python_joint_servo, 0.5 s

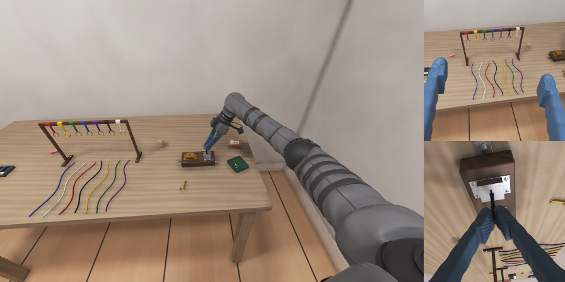R joints 66 30 -51 54 113 -99 -29, 706 -231 900, 12 45 -88, -96 27 1, 2. L joints 4 63 64 114 -117 116 -56, 389 514 1295, 84 -39 -38, -47 -87 -15, 124. Camera 101 -30 1439, 73 -27 -62, -35 -94 0
right.servo_j([1.144, 0.524, -0.896, 0.943, 1.967, -1.736, -0.501])
right.gripper.move(0.002)
left.servo_j([0.075, 1.104, 1.117, 1.997, -2.041, 2.026, -0.978])
left.gripper.move(0.124)

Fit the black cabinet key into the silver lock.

right.servo_j([1.131, 0.513, -0.894, 0.921, 1.951, -1.717, -0.527])
right.gripper.move(0.000)
left.servo_j([0.075, 1.104, 1.115, 1.996, -2.041, 2.024, -0.978])
